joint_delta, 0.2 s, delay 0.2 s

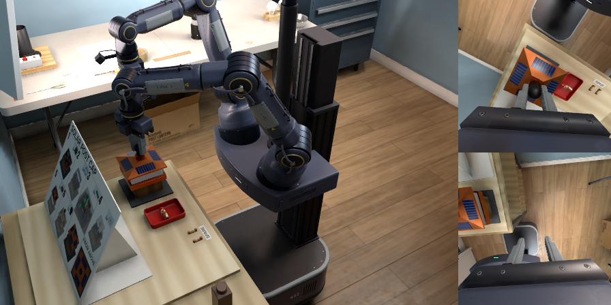R joints -10 12 4 86 -20 88 16, 428 -217 228, 0 0 -100, 1 -100 0, 42. L joints -33 39 -4 69 -15 82 58, 497 12 174, 0 0 -100, -42 91 0, 25. Torso joints 419. Base. Camera 731 1054 978, -36 -69 -62, -88 47 -1

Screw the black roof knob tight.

L559501603499441513035494
